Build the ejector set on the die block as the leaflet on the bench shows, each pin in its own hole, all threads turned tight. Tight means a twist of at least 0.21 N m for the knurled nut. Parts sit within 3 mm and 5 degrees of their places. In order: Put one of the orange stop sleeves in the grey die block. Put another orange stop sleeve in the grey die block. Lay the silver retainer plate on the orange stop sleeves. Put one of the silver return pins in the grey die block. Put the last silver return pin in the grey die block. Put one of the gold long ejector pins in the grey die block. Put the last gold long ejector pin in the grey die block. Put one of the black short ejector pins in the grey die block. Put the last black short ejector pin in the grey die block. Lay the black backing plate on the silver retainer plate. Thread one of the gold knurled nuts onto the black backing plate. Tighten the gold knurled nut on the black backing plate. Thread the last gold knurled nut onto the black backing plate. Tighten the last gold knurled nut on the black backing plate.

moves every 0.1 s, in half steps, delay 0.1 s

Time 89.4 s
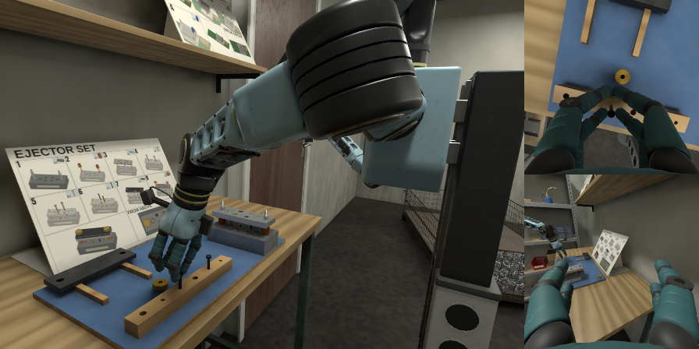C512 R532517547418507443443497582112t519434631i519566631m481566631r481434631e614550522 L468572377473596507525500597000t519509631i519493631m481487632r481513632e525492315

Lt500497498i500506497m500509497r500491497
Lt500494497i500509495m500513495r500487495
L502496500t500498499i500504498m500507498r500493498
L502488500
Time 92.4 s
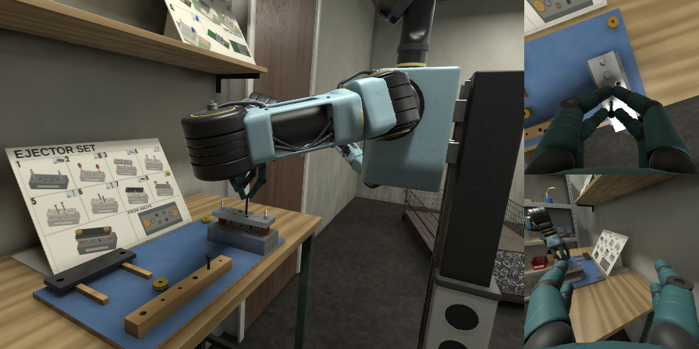C512 R532517547418507443443497582112t519434631i519566631m481566631r481434631e614550522 L496551441481596521574500567000t519508631i519495631m481488632r481512632e493511356

hold
L501500496
hold
Li500503498
hold
hold
L500498498
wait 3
L501500498
L501504498
L501508498i500504499
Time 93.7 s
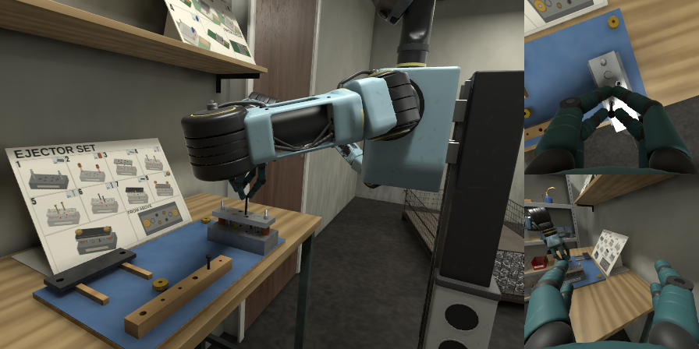C512 R532517547418507443443497582112t519434631i519566631m481566631r481434631e614550522 L496551441481596521574500567000t519508631i519494630m481488632r481512632e493511355

L501514498
L501520498
L501526498
L501532498
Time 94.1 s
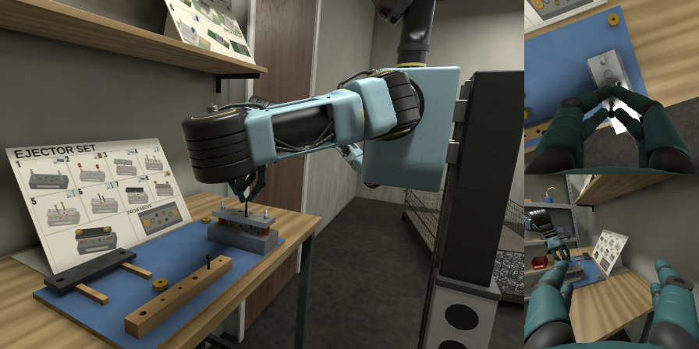C512 R532517547418507443443498582112t519434631i519566631m481566631r481434631e614550522 L496554441481596521574500567000t519508631i519495631m481488632r481512632e493512355

L501536498
L501536498i500503498
L501534498
L501526498
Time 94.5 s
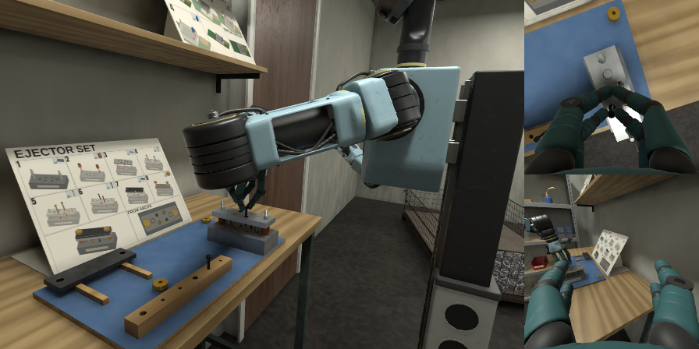C512 R532517547418507443443498582112t519434631i519566631m481566631r481434631e614550522 L496559441481596521574500567000t519508631i519495630m481488632r481512632e494513355

L501518498
L500510498t500501499i500499499m500504498r500496498
Lt500506500i500493501m500499499r500501499
Lt500509500i500489501m500496499r500505499
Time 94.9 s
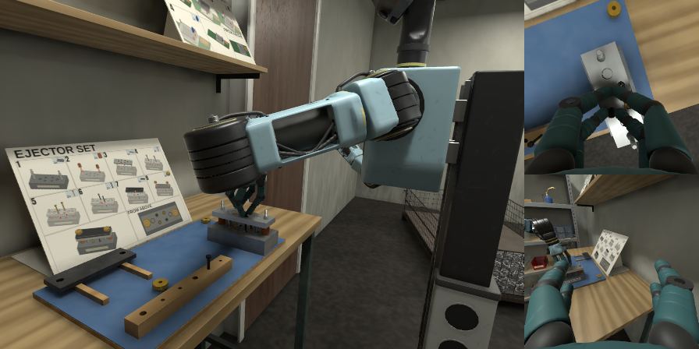C512 R532517547418507443443497582112t519434631i519566631m481566631r481434631e614550522 L496562441481596521574500567000t519508630i519494630m481488631r481512632e494515354

Lt500508501m500495500
Lr500504500
Lm500498500r500502500
hold
